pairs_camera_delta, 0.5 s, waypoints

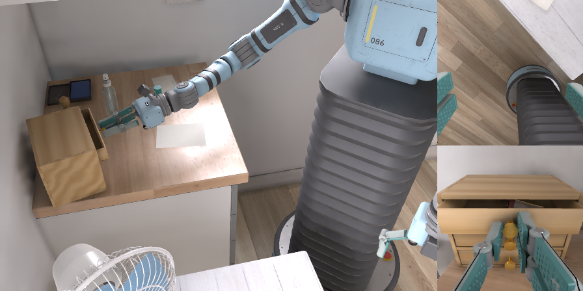R -296 -45 1148, -89 41 -20, -43 -61 67, 16. L 359 226 772, 0 74 68, -85 -36 40, 120. Camera 862, 0 -74 -68

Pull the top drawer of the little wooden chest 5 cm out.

R: position x=+25 y=-8 z=+11 rotation rx=+0.9 ry=+1.2 rz=-1.6 grip=-16 | L: position x=-1 y=+0 z=+0 rotation rx=-0.1 ry=+0.0 rz=+0.0
